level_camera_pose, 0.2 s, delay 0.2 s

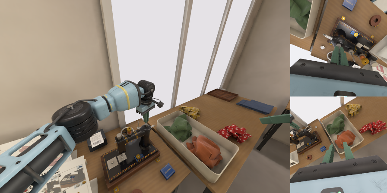R 415 214 251, -16 73 66, 97 1 23, 30. L 6 389 456, 1 100 0, -67 0 -74, 4. Base. Camera 1463, 0 45 89, 100 0 0
R604553313484573566597501523030 L501597364501600500433500426004 B500500500

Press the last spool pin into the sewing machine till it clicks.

R604554313484573566597501523030 L501597364500600500433500426016
